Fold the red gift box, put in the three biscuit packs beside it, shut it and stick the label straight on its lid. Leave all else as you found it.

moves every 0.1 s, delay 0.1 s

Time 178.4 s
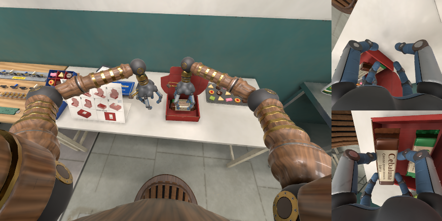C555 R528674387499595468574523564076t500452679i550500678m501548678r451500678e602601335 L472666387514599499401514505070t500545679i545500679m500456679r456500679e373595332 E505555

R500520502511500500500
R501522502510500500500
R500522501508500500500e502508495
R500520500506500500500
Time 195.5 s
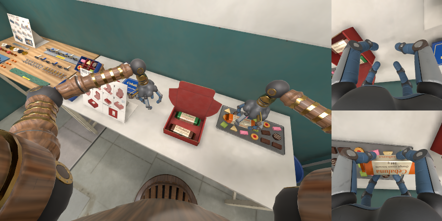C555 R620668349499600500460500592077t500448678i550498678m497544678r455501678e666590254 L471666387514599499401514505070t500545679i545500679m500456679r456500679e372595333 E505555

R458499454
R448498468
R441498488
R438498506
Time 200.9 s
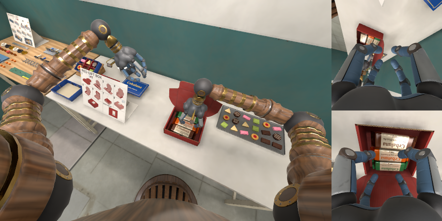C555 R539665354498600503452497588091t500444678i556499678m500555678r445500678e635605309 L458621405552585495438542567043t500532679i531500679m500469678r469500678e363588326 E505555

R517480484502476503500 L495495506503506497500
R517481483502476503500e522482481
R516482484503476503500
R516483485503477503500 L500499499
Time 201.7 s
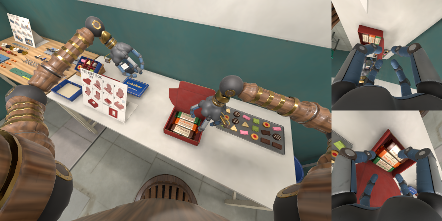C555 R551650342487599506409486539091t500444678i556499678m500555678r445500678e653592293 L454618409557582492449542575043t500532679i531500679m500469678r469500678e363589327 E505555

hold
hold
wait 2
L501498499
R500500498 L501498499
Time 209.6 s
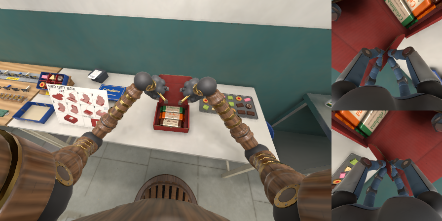C555 R533645392490578562511439578014t500484677i516503678m505517678r488500675e607647292 L488645397522578558496560420016t500517678i517498678m505482678r483500677e402649307 E505555

R495501501499503504500t500499500i499497499m495498499r496500502 Lm496501499r498500501
R498500497500493497500t500499501i500497500m495498499r496500502 L501500497502506504500t500501500i500502500
R502500494502483488500m495499499r497500501 L497500495505517511500m496502499r498500501
R507501493503474481500t500499501i500498500e531480502 L491500495508526518500m498502499e470482506
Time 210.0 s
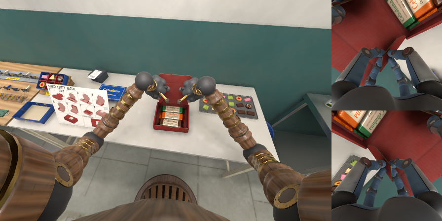C555 R533645392490578562507439579016t500483677i517502678m503519679r485500677e605648292 L489645396522578558493561421018t500517678i518499678m502480679r482500678e403650307 E505555

R512501494504469476500t500499501i501498500r498500501e541471502 L487500496509531523500e461474509
R514500495504466477500m499499500e544468498 L485500499509535522500t500499500i499500500m499502499e458471507
R515500497503464481500e544467494 L485500500507536518500i498500499m499502499r501500499e457470503
R515499499502465485500t500499500e541467493 L485499501505534514500t500502501i502500501m500499501r499500501e460469502
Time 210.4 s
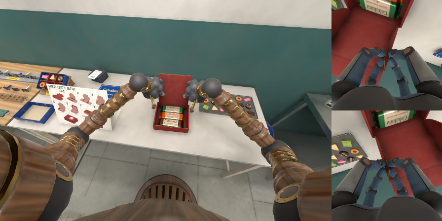C555 R538646390486578562451441564017t500482678i518500678m500519678r483500678e621637292 L483646396525578558440559447017t500518678i517500678m500481678r481500678e388640309 E505555

R514498499501469489500t500498500i502500501m500501500r498500501e535468494 L487498502503531511500
R511492495500478493500 L488492498502523507500
R510484490500487496500 L488484493501513503500
R510476484500494499500 L487476486500506501500
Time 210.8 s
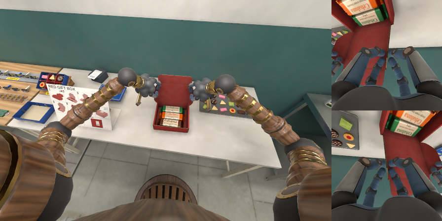C555 R543644389475579556422449537019t500480679i519500679m500519679r481500679e637624289 L478644395535579550416550479020t500520679i519500679m500480679r480500679e372628309 E505555

R509472480r499500500 L486472482
R506480486 L491480487
R502493495
hold
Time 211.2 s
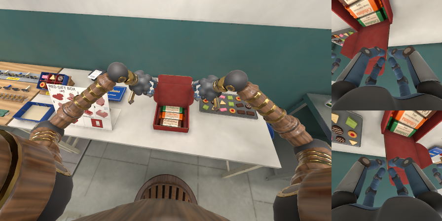C555 R546635383473579555421450534020t500480679i520500679m500519679r480500679e642619288 L474635390536579549415550482020t500520679i519500679m500480679r480500679e367623309 E505555

hold
hold
hold
R499498497 L499498497
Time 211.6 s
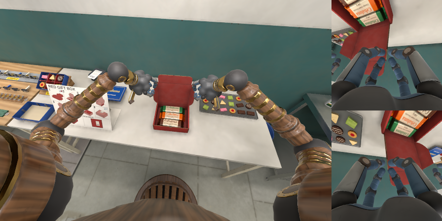C555 R546635383473579555421450535020t500480679i520500679m500519679r480500679e642619287 L474635390536580548415550481020t500520679i519500679m500480679r480500679e367623308 E505555

L500497497
L500498498
hold
R500499499
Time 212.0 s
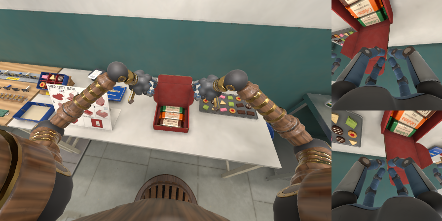C555 R546635383473579555421450535020t500480679i520500679m500519679r480500679e642619287 L474634390536580548415550481020t500520679i519500679m500480679r480500679e367623309 E505555

hold
R497495501498501499500t500495500i505500500m500505500r495500500 L499499500498501499500t500504500i505500500m500496500r496500500
R491486507493503498500t500490500i511500500m500511500r489500500 L499499505493502497500t500510500i511500500m500490500r490500500
R484478512489505497500t500489500i511500500m500512500r489500500 L497500511488504495500t500515500i515500500m500485500r485500500
R478472515485508496500e477456565 L495500515485506493500t500517500i518500500m500482500r482500500
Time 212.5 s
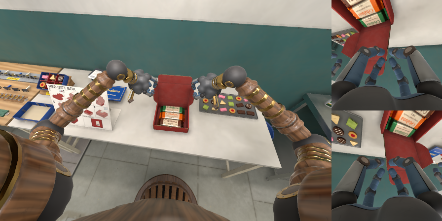C555 R544632385476582551421452539028t500475679i523500679m500523678r476500679e640615295 L474634391538581544416551480027t500524679i523500679m500477679r477500679e367622310 E505555

R475469515483509495500 L493500516483506492500t500516500i517500500m500483500r483500500
R474470509482509495500 L489502515481506491500
R474473504481510495500e463451552 L487504513480507490500
R474474508483509495500e465443545 L484506511482507491500
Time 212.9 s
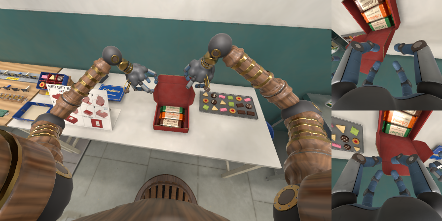C555 R535620389487594531425470558044t500468679i531500679m500532678r469500679e627596321 L471636396551584518420554474066t500543679i542500679m500458679r458500679e369618315 E505555

R475474516485508496500e459453539 L483507510483506492500
R475479523485508496500e455458534 L483511511483506493500
R474487529485508496500e453452530 L484516514483506492500
R479494528489507497500e460454522 L486520515483506492500
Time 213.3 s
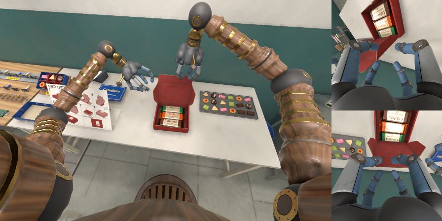C555 R523610395497600507432492573044t500468679i531500679m500532679r469500679e610574339 L464639401562577489425556466070t500545679i545500679m500456679r455500679e373615321 E505555

R490506515495503499500e481474509 L489520515484506493500
R500515502e498492501 L492519514486505494500
R504515497501500501500e504497499 L494518512487504495500
L495517511489504496500
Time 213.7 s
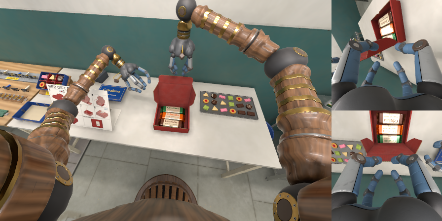C555 R518612402500600496437504577044t500468679i531500679m500532679r469500679e601561343 L459648407569563465428556459070t500545679i545500679m500456679r455500679e383612330 E505555

R501501498 L496511509492503498500
L498505503
L499501499500500501500
L500499498
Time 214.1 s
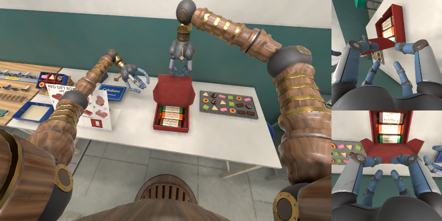C555 R517614402500600496437503577044t500468679i531500679m500532679r469500679e601560343 L457652410571554455429554455070t500545679i545500679m500456679r455500679e392608338 E505555

hold
R502499499
hold
R503500500 L502500499
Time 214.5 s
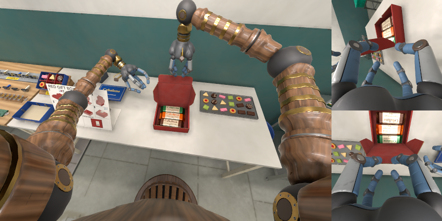C555 R517614402500600496437503577044t500468679i531500679m500532679r469500679e601560343 L457652411570555455429554455070t500545679i545500679m500456679r455500679e392608338 E505555

R503500500 L503500499
hold
hold
hold
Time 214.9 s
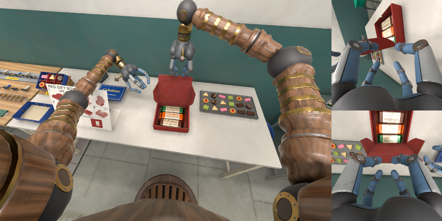C555 R518614402500600496437503577044t500468679i531500679m500532679r469500679e601560343 L457653411570555455429554455070t500545679i545500679m500456679r455500679e392608338 E505555

R501506499t500504500i496500500m500496500r504500500
R501513499t500509500i490500500m500491500r510500500
R502516498t500511500i488500500m500489500r512500500
R502516498t500512500i487500500m500488500r512500500
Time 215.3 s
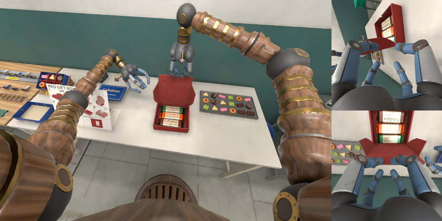C555 R518618402500600496437503577033t500474679i526500679m500527679r474500679e601562343 L457653411570555455429554455070t500545679i545500679m500456679r455500679e392608338 E505555

R501514498t500510500i494500500m500489500r506500500
R501509497t500505500i494500500m500495500r506500500
R501504498t500501500i497500499m500498499r503500499
R501501498501500500500t500504498i491500496m500494496r509500496
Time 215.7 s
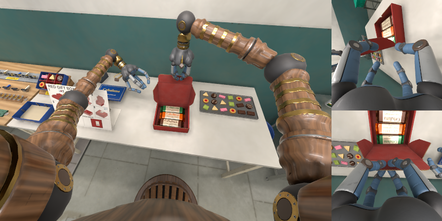C555 R518623402500600496437503577012t500485679i517500680m500517679r483500679e602566342 L457653411570555455429554455070t500545679i545500679m500456679r455500679e392608338 E505555

R500500496507500499500t500508496i487500493m500488494r513500493
R500500494514500498500t500509495i487500493m500488494r513500493e512496495
R501501495520500498500e518495492
R502503497525500498500i489501494
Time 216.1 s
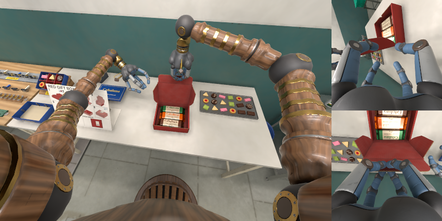C555 R518624401502599511437493577006t500487678i512499677m500513677r487501677e605565341 L457653411570555455429554455070t500545679i545500679m500456679r455500679e392608338 E505555

R502507499529500497500r511499494
R502511501531500497500i489502494m502489494
R502515502530500497500r511497494e509510494
R502519503529500497500i490504494r512496493e505504497
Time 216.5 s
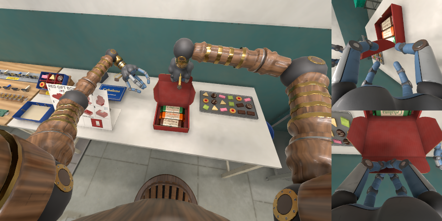C555 R518625404505585552436463567006t500488677i512498677m498514678r486503678e614565338 L457653411570555455429554455070t500545679i545500679m500456679r455500679e392608339 E505555

R502523504529500497500i491504495m505488493r513494493e498510500
R502525504528500497500e495522501
R501525505528500497500i490500494r512494493e489529503
R502525507528501497500t500505497i489500494e485532504
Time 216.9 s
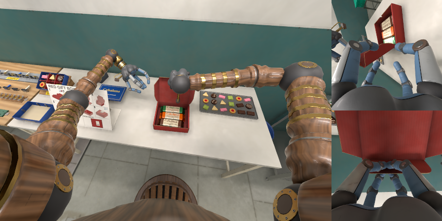C555 R519632407508555583434441546005t500489676i511500677m499513677r488502677e614570337 L457653411570555455429554455070t500545679i545500679m500456679r455500679e393608339 E505555

R502525508527500497500m504488494r512495493e481533504
R502526510526500497500e479533504
R502526510525500497500t500506497
R502522508521500497500m504490494r511495494
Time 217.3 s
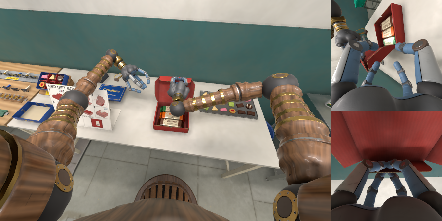C555 R519641412510518598431430519004t500488677i511499677m499512677r488501677e607583338 L457653411570555455429554455070t500545679i545500679m500456679r455500679e392608339 E505555

R502516505515500498500e486530497
R501508502508500499500i490502494m504492495r510495494e494520496
R501504499t500505497i491502495m504493496r509495495
Rm504494497r508495496
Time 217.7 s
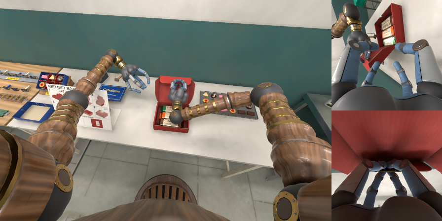C555 R519645414510498600430429505005t500488677i511499677m499512677r488501677e602594337 L457653411570555455429554455070t500545679i545500679m500456679r455500679e392608339 E505555

Rm504494497r507495496
Rm504495497
R501498495498501500500t500502498i496501497m502497498r504497498
R500491488494501500500t500500501i500499500m500499500r501500500
R499484483488500501500t500499500i501500500m500501500r499500500
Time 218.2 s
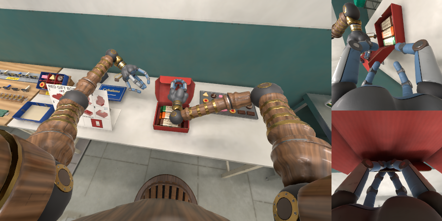C555 R519645413510499600430429506005t500487677i511499677m499513677r487501677e602594337 L457653411570555455429554455070t500545679i545500679m500456679r455500679e393608339 E505555

R500479481482500502500t500499500i502500500m500502500r498500500e517479498
R500477480479501502500t500498499m501502499r498499499e517475499
R499478479479501502500t500497500i503500500m501502500r498499500
R498480478480500502500t500491500i510500500m501510500r490499500
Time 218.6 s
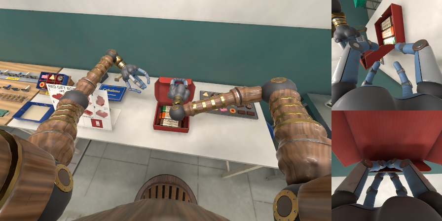C555 R518638405510523597432431523010t500486677i514499677m498515677r485502678e609586336 L457653411570555455429554455070t500545679i545500679m500456679r455500679e392608339 E505555

R499482477482500502500t500485501i516501501m502518501r482498501
R499484474486500501500t500481501i520501501m501520501r479499501e506489499
R499485471490500500500t500481501i521501501m501520501r480499501e501491501
R497483467493501500500t500485501i517501501m500515501r485500501e498494503
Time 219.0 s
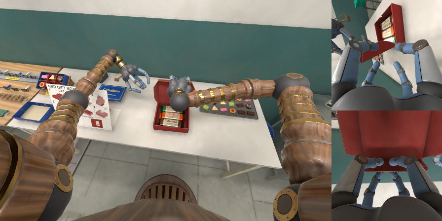C555 R517631394508548588433437540039t500471678i527499678m500530678r470500678e614580335 L457653411570555455429554455070t500545679i545500679m500456679r455500679e392608339 E505555

R497480462e494498504
R505484469497499502500e509498495
R520494486493496505500t500498500e538497477
R533501499489493507500i501500500e559488461
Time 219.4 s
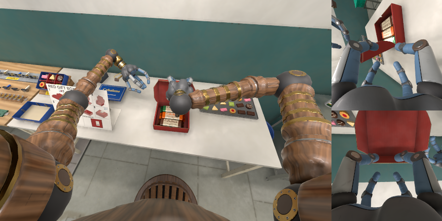C555 R517624380506554584434439544068t500456679i544500679m500544679r456500679e615578335 L457653411570555455429554455070t500545679i545500679m500456679r455500679e393608339 E505555

R538503502488492509500e565483451
R538503502487491510500e560484445
R538503503486490510500e556488440
R540505504485489511500e550487437
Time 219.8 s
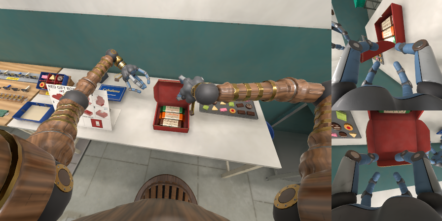C555 R530626380490568573436440547070t500455679i544500679m500544679r455500679e640572316 L457653411570555455429554455070t500545679i545500679m500456679r455500679e392608339 E505555

R540507507484489512500
R537508509484489513500e528489454
R533510512484490513500e516509468
R529512515484490513500e506528482
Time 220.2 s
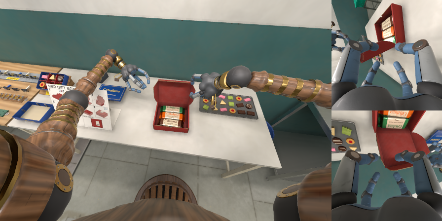C555 R545629382468579552438441551070t500455679i545500679m500544679r455500679e658566292 L457653411570555455429554455070t500545679i545500679m500456679r455500679e392608339 E505555

R525515517484489513500e497544494
R521517517484488513500e488549507
R517519516483487513500
R512521516482487513500
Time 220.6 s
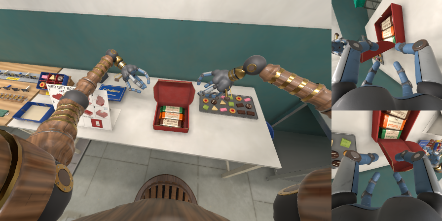C555 R556636389445580525441442556070t500455679i545500679m500544679r455500679e658583287 L457653411570555455429554455070t500545679i545500679m500456679r455500679e392608339 E505555

R507521515483488513500
R502520514484489512500 L501499498
R499519513484489511500 L507498495498500500500
R497518512485490510500 L512498494496500500500
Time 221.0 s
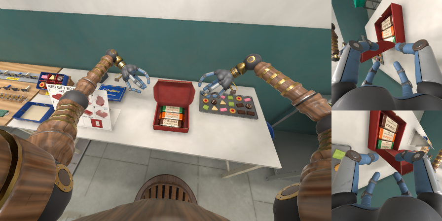C555 R560645394428569493441445560070t500455679i545500679m500544679r455500679e646594301 L457653411570555455429554455070t500545679i545500679m500456679r455500679e392608339 E505555

R497516510487491509500 L515499493496500500500
R498513508490493507500 L516499493496500500500
R498508504494495504500 L511499494
R498503500498498501500 L504499496499500500500
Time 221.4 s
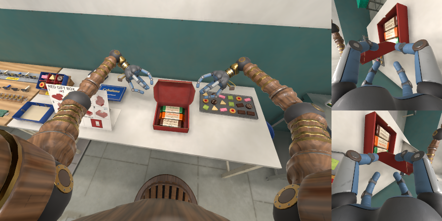C555 R559652399421554470441449562070t500455679i545500679m500544679r455500679e630599316 L464653409570553452429551452070t500545679i545500679m500456679r455500679e395610339 E505555

hold
hold
hold
hold
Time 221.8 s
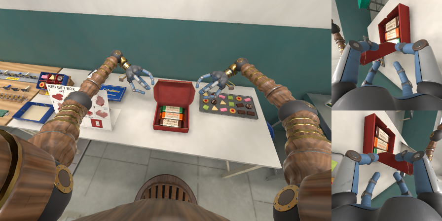C555 R558652399421552467440449562070t500455679i545500679m500544679r455500679e627600319 L465653408570552452429550451070t500545679i545500679m500456679r455500679e395610339 E505555

hold
R498499499 L499499499
R497499498 L498499499
Re495497506
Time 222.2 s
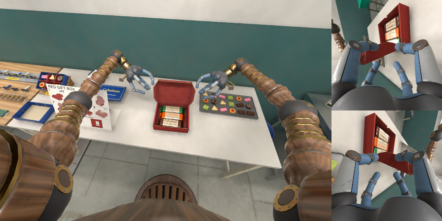C555 R558653399421552467440449562070t500455679i545500679m500544679r455500679e627600319 L465653408570552452429550451070t500545679i545500679m500456679r455500679e395610339 E505555

hold
hold
R489500505496500501500 L511500501497500500500
R479500510493500501500 L521500504494500501500
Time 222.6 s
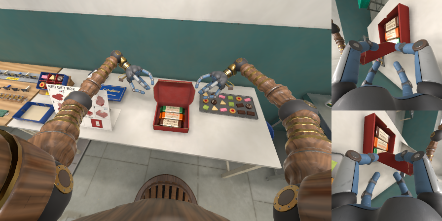C555 R558653399421552467440449562070t500455679i545500679m500544679r455500679e627599319 L464653409570552452429551451070t500545679i545500679m500456679r455500679e395610339 E505555

R477500507 L523500502495500501500e525490516
R481500502 L519499498e514495508
R484498497 L516498494501500500500e507501502
R485497494502500500500 L514497491503500499500e502504499
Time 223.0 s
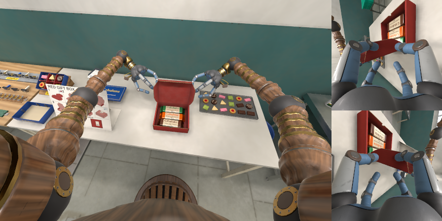C555 R549653402421549464441453565070t500455679i544500679m500544679r455500679e620599324 L473653409570549448428546448070t500545679i545500679m500456679r455500679e402608343 E505555

R488498492505500500500 L510498490504500499500
R490498490507501499500 L507498488506500499500
R493499486510501499500i502501501e519502484 L503499484511500499500
R495500480514500499500 L500500480515499498500
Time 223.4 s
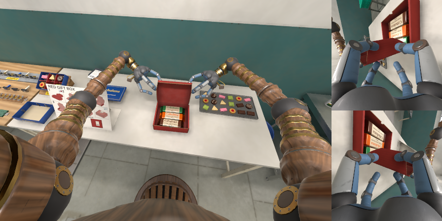C555 R544653400421552467440449562070t500455679i544499678m500544679r455500679e623601321 L478653406570552451429550451070t500545679i544501678m500456679r455500679e399612340 E505555

R497500475519500498500 L497501475518499498500i501499501
R497502471521500498500 L497502471521500498500
R497504471522500498500i501502500e527513459 L497504470522500497500i501498501e476528460
R497507472522500498500e523514459 L497508472522500497500e480529458
